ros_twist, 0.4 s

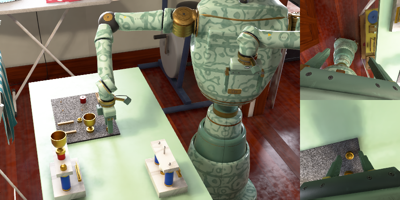R 303 -541 32, 0 1 -100, 94 34 0, 48. L 349 -16 282, 0 0 -100, 0 -100 0, 110. Base. Camera 1662 -314 1139, -82 -3 -58, -5 100 1

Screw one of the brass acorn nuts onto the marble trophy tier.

right_twist: {linear: {x: 0.000, y: -0.001, z: -0.021}, angular: {x: -0.02, y: 0.00, z: 0.00}}
right_gripper: {position: 0.048}
left_twist: {linear: {x: 0.000, y: 0.000, z: 0.000}, angular: {x: 0.00, y: 0.00, z: 0.00}}
left_gripper: {position: 0.110}
cmd_vel: {linear: {x: 0.000, y: 0.000}, angular: {z: 0.000}}
